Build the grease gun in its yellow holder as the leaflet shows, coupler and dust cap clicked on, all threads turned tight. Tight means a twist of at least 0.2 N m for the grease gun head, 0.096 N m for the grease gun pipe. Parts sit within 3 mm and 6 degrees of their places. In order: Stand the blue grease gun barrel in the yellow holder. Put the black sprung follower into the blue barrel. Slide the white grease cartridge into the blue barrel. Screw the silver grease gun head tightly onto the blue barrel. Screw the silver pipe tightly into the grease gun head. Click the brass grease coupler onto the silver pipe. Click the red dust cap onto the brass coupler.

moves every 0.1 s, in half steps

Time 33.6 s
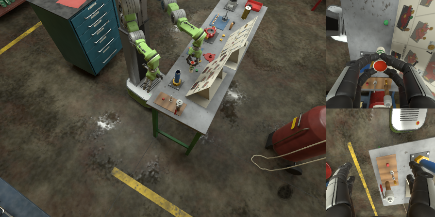C562 R489761436500600500563500578126t518426647i518574647m482574647r482426647e459723503 L562761487500600499588499453000t520506644i518490645m482487646r482512646e531716557

L439412474
L424426468
L417442464
L417464464
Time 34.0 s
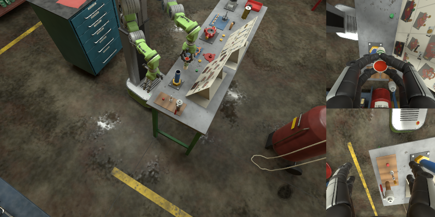C562 R489762436500600500563500578126t518426647i518574647m482574647r482426647e459723503 L547746480500600500588500453000t520505644i518490645m482487646r482512646e526704552

L424484468
L450504481
L477516493
L494516502
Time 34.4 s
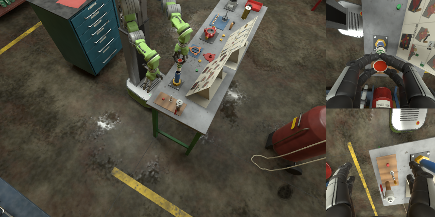C562 R489762436500600500563500578126t518426647i518574647m482574647r482426647e459723503 L536746475500600501588500453000t520505644i518490645m482487646r482512646e521703548

L499508503
hold
hold
hold
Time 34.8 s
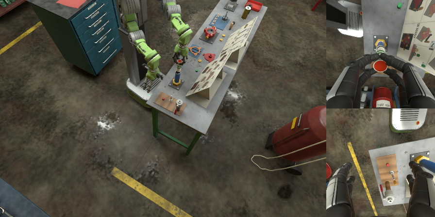C562 R489761436500600500563500578126t518426647i518574647m482574647r482426647e459723503 L536747475500600500588500453000t520505644i518490645m482487646r482512646e521703548

hold
hold
hold
L502502508495500504500
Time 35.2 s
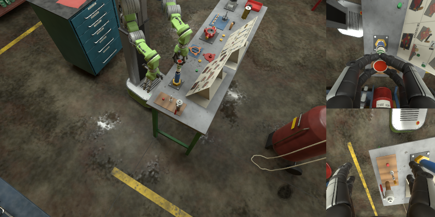C562 R489762436500600500563500578126t518426647i518574647m482574647r482426647e459723503 L535747475500600500588500453000t520505644i518490645m482487646r482512646e521703548

L503506510493500504500
L502510508495500504500
L499516504
L499532504e500528500
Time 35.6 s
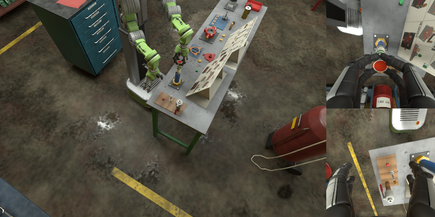C562 R489761436500600500563500578126t518426647i518574647m482574647r482426647e459723503 L536751476497600497588501453000t520505644i518490645m482487646r482512646e522707551

L499544503
L499554503
L499556503
L499562504
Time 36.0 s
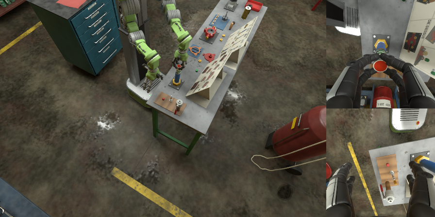C562 R489761436500600500563500578126t518426647i518574647m482574647r482426647e459723503 L536762475497600497588501453000t520505644i518490645m482487646r482512646e522714551

L499558504
L499546504
L499530504
L499516503
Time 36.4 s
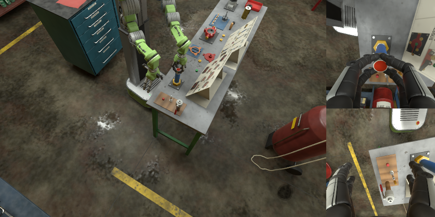C562 R489762436500600500563500578126t518426647i518574647m482574647r482426647e459723503 L536772476497600497588501453000t520505644i518490645m482487646r482512646e522720552

L499508503
hold
hold
L501498504
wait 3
Lt499494497i500514493m500515493r500484493
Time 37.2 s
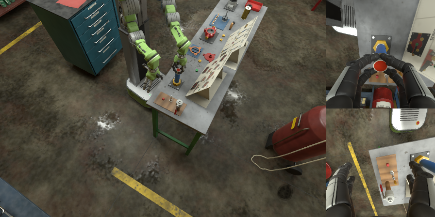C562 R489762436500600500563500578126t518426647i518574647m482574647r482426647e459723503 L536772476497600497588501453000t520505644i518490645m482487646r482512646e522720552

Lt499503500i500504498m500506497r500494497
L499496503t499513502i500492501m500495500r500505500
Lt499515502i500488501m500491501r500509500
Lt499515502i500486501m500490501r500509500
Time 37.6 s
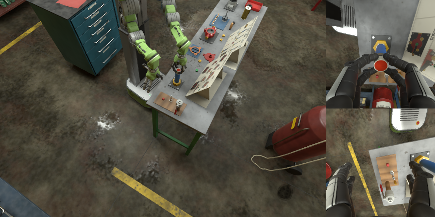C562 R489761436500600500563500578126t518426647i518574647m482574647r482426647e459723503 L536772475497600497588501453015t519516646i518485646m482484646r482516646e522720552

Li500491501r500507501
Lt500502500i500497500m500497500r500503500
hold
Lt500498500i500501500m500501500r500499500
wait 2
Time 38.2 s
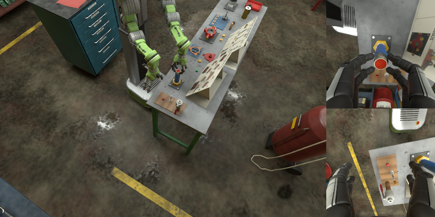C562 R489762436500600500563500578126t518426647i518574647m482574647r482426647e459723503 L536772475497600497588501453028t519522647i518478646m482478646r482522646e522720552

hold
L503476510500496500500t500503500i500498500m500497500r500503500
L509456516500490500500t500509500i500492500m500491500r500509500
L529454537500472500500t500512500i500488500m500487500r500513500
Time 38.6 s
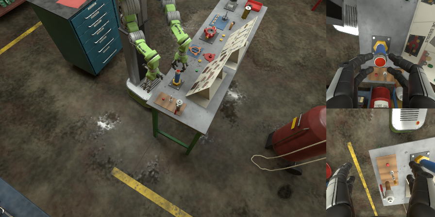C562 R489762436500600500563500578126t518426647i518574647m482574647r482426647e459723503 L537766477498600497591501458037t519527647i518474647m482474647r482526646e522718553

L549468560501456502500
L563480576503444501500m500494500r500506500
L570488585503436501500
L570496586503434501500e516502554
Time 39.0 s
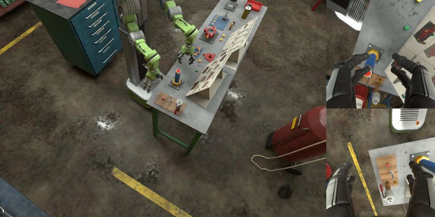C562 R489761436500600500563500578126t518426647i518574647m482574647r482426647e459723503 L550762493498600496600502499052t519534647i518466647m482466646r482534646e525717564

Re501498497 L568500585505434503500e516514548
L568502585505434503500
L570502585504434501500
L570504585504434501500
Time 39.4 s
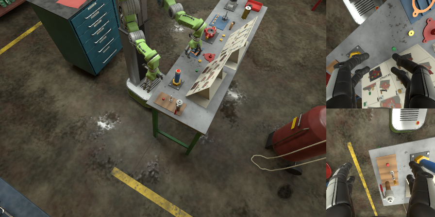C562 R489761436500600500563500578126t518426647i518574647m482574647r482426647e459723503 L565763510498600497589503545052t519534647i518466647m482466646r482534646e527718575

L570506585504434501500
L570506585502436499500
L570506585502436499500
L568508585503436501500
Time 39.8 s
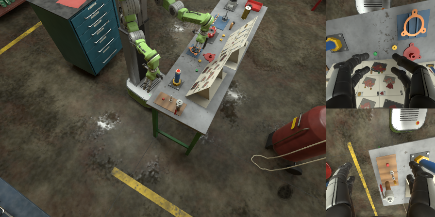C562 R489761436500600500563500578126t518426647i518574647m482574647r482426647e459723503 L580764527499600498559503581052t519534647i518466647m482466646r482534646e529720583

L567508583504436501500
L567508583504436499500
L567506583502436499500
L567508583502436499500
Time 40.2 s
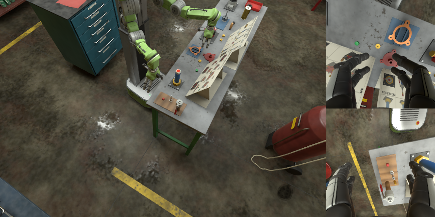C562 R489761436500600500563500578126t518426647i518574647m482574647r482426647e459723503 L594766544498600498516502599052t519534647i518466647m482466646r482534646e533720588

L567508583504436499500
L567508583503436497500
L566508579501438497500
L553508565501448497500
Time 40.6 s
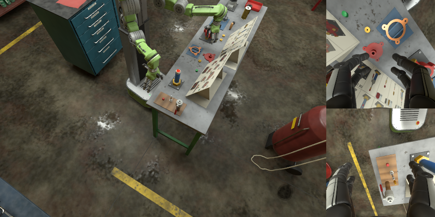C562 R489761436500600500563500578126t518426647i518574647m482574647r482426647e459723503 L608768561499600499471500596052t519534647i518466647m482466646r482534646e538719591

L540504550501462497500
L522502529501478497500
L509500516502490499500
hold
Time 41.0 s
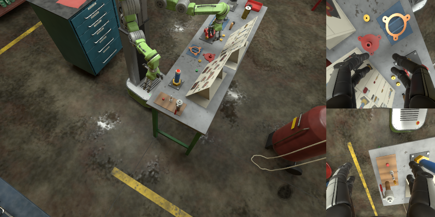C562 R489761436500600500563500578126t518426647i518574647m482574647r482426647e459723503 L613769567499600500457500590052t519534647i518466647m482466646r482534646e542719593

hold
L498500501499500498500
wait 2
L498498501
hold
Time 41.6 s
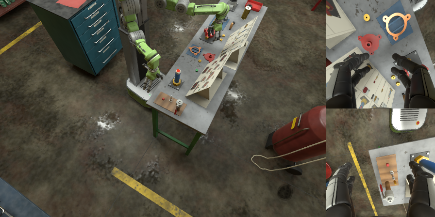C562 R489761436500600500563500578126t518426647i518574647m482574647r482426647e459723503 L613769566500600500457500590052t519534647i518466647m482466646r482534646e541719593

hold
hold
L497498499
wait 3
B500499500
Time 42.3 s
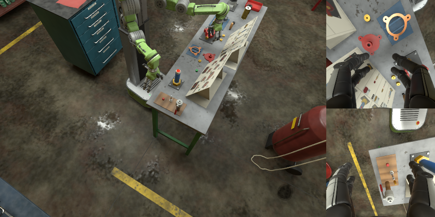C562 R489761436500600500563500578126t518426647i518574647m482574647r482426647e459723503 L613769566500600500457500590052t519534647i518466647m482466646r482534646e541719593

B501495500
B502490500
B503485500
B504481500
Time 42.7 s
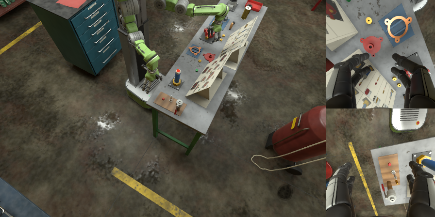C562 R487761432500600500563500578126t518426647i518574647m482574647r482426647e458723500 L611769562500600500457500590052t519534647i518466647m482466646r482534646e540719589

B504476500
B505471499
B506466499
B507462500
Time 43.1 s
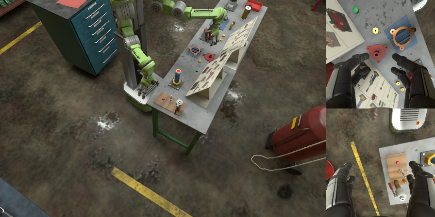C562 R481761421500600500563500578126t518426647i518574647m482574647r482426647e452723489 L605769551500600500457500590052t519534647i518466647m482466646r482534646e534719579

B508458500
B509454500
B509450499
B510447499
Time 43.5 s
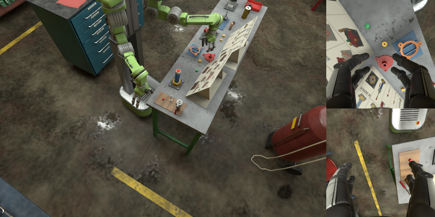C562 R471761403500600500563500578126t518426647i518574647m482574647r482426647e443723472 L595769533500600500457500590052t519534647i518466647m482466646r482534646e525719562

L496498499 B511444499
B511440500
B511437500
B512436499
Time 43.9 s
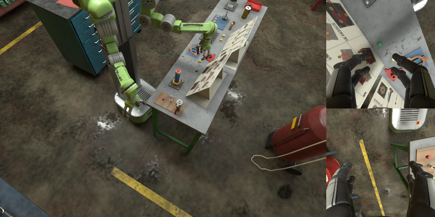C562 R458761380500600500563500577126t518426647i518574647m482574647r482426647e430723450 L582769510500600500457500590052t519534647i518466647m482466646r482534646e512719539

B512434499
B513432499
B513431500
B513430500
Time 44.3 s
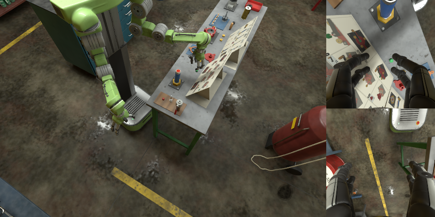C562 R444761355500600500563500577126t518426647i518574647m482574647r482426647e416723425 L568769484500600500457500590052t519534647i518466647m482466646r482534646e499719514

B513429499
B513429499
B513430499
B513430500
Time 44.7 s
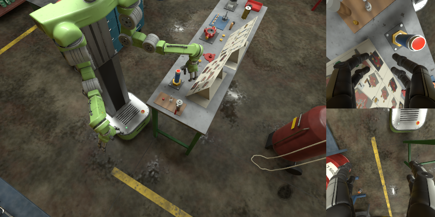C562 R429761328500600500564500577126t518426647i518574647m482574647r482426647e401723399 L554769457500600500458500591052t519534647i518466647m482466646r482534646e484719487

B513431499
B513432499
B512434499
B512436500
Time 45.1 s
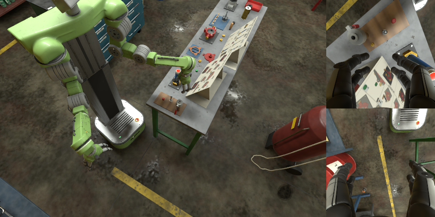C562 R415762303500600500564500577126t518426647i518574647m482574647r482426647e387723373 L540769431500600500458500591052t519534647i518466647m482466646r482534646e470719462

B511438500
B511441499
B510444499
B510447500
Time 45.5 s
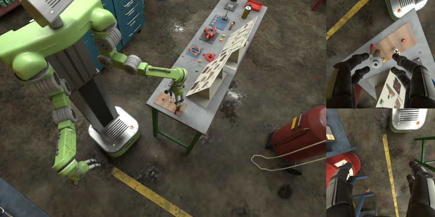C562 R402762281500600500564500577126t518426647i518574647m482574647r482426647e375723351 L527769409500600500458500591052t519534647i518466647m482466646r482534646e457719439

B510451500
B509455499
B508459499
B507462500
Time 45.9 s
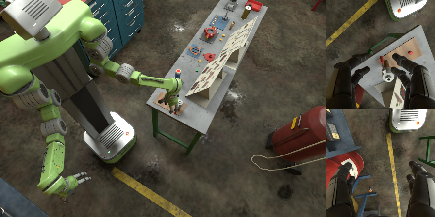C562 R393762264500600500564500577126t518426647i518574647m482574647r482426647e365723333 L518769392500600500458500591052t519534647i518466647m482466646r482534646e448719422

B506467500
B505472500
B504476500
B504481500
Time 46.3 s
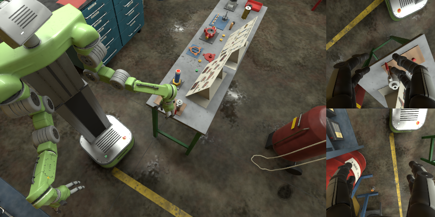C562 R387762254500600500564500577126t518426647i518574647m482574647r482426647e359723322 L512769382500600500458500591052t519534647i518466647m482466646r482534646e442719411

B503486500
B502491500
hold
hold
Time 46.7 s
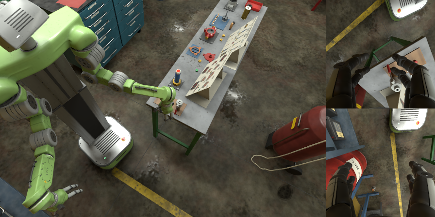C562 R386762251500600500564500577126t518426647i518574647m482574647r482426647e357723318 L511769379500600500458500591052t519534647i518466647m482466646r482534646e440719407

hold
L521500531500482500500e516504503
L542500555500462500500
L559500573500446500500
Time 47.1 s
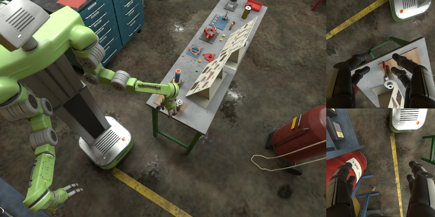C562 R386761251500600500564500577126t518426647i518574647m482574647r482426647e357723319 L517769387500600500443500582052t519534647i518466647m482466646r482534646e443719408

L566500581500440500500
L568502587499438498500
L568502587501440497500
L564506582501442497500
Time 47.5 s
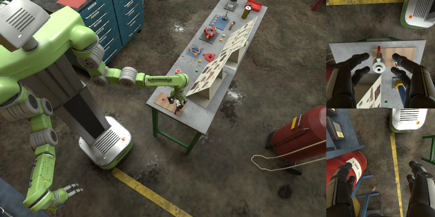C562 R386761251500600500564500577126t518426647i518574647m482574647r482426647e357723318 L531770404499600500413499550052t519534647i518466647m482466646r482534646e454715413

L557508574501448497500
L536516551501466497500
L517520524501484497500
L503516508501494497500
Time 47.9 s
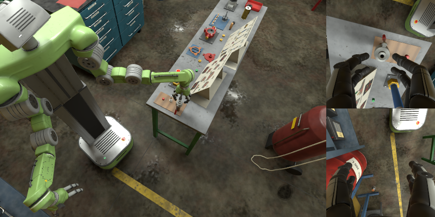C562 R386761251500600500564500577126t518426647i518574647m482574647r482426647e357723319 L539774413499600500405500530052t519534647i518466647m482466646r482534646e462714416

L499506503
hold
L498500501500500500500
hold
